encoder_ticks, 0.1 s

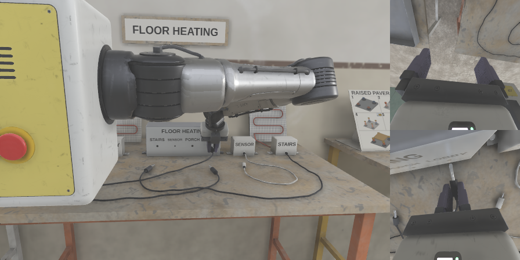R joints 98 74 -117 115 -116 55 -130, 498 -406 59, 42 0 -91, 0 -100 0, 14. L joints -8 120 23 123 122 -84 40, 363 364 318, 0 0 -100, 0 -100 0, 94. Torso joints 306. Base. Camera -403 -261 342, 97 -8 -23, -8 -100 2
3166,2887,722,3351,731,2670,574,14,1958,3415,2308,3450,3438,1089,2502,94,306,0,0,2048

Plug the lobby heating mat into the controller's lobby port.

3165,2878,725,3339,738,2668,569,0,1958,3415,2308,3450,3438,1089,2502,94,306,0,0,2048
